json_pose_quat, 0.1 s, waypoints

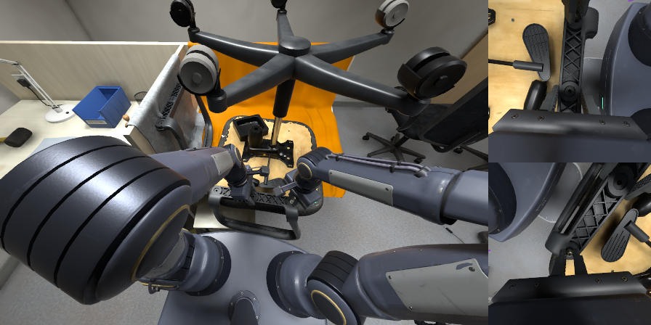R 288 -126 107, 0 0 -100, 80 60 0, 14. L 290 18 94, -1 -36 -93, -100 2 0, 42. Base. Head 9 54. Camera 43 10 649, 57 9 -81, 15 -99 0
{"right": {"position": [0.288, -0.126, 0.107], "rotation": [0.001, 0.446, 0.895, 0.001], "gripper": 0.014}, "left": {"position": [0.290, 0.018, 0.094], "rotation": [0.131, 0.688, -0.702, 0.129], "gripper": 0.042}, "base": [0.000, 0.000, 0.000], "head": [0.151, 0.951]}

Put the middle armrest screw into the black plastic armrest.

{"right": {"position": [0.289, -0.125, 0.106], "rotation": [0.000, 0.646, 0.763, 0.001], "gripper": 0.000}, "left": {"position": [0.290, 0.018, 0.095], "rotation": [0.133, 0.689, -0.701, 0.127], "gripper": 0.032}, "head": [0.149, 0.951]}
